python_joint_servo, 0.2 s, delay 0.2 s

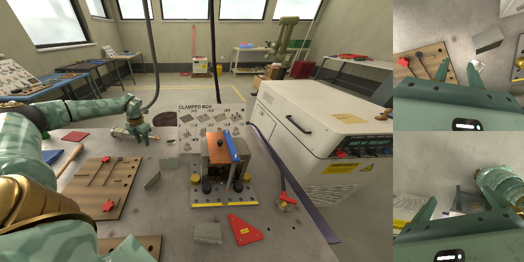R joints 49 120 -53 129 -101 84 -74, 267 -480 252, -1 0 -100, -91 42 1, 110. L joints 106 83 -111 90 -117 92 -13, 417 548 162, 0 1 -100, 15 -99 -1, 42. Torso joints 308. Base. Head 33 37. Camera 150 48 608, 67 44 -60, 55 -84 0
right.servo_j([0.852, 2.091, -0.919, 2.257, -1.761, 1.463, -1.299])
right.gripper.move(0.110)
left.servo_j([1.852, 1.455, -1.939, 1.570, -2.036, 1.602, -0.219])
left.gripper.move(0.042)
torso.move(0.308)
base.move(0.000, 0.000, 0.000)
head.move(0.580, 0.646)

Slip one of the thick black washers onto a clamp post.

right.servo_j([0.852, 2.091, -0.918, 2.257, -1.762, 1.464, -1.298])
left.servo_j([1.702, 1.518, -1.975, 1.292, -1.846, 1.385, -0.638])
